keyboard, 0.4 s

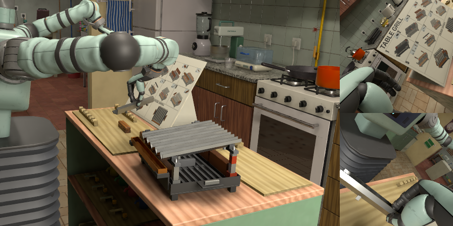R -94 317 1243, 1 100 0, -77 1 63, 0, tips 11 34 104, 16 43 104, 3 47 103. L -255 223 1798, 0 100 -1, -100 0 -2, 40, tips 13 -13 104, 18 -65 105, 3 -66 105. Base. Camera 1340, 1 27 96, 100 -4 0

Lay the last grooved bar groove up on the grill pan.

R> r19 s32 q16
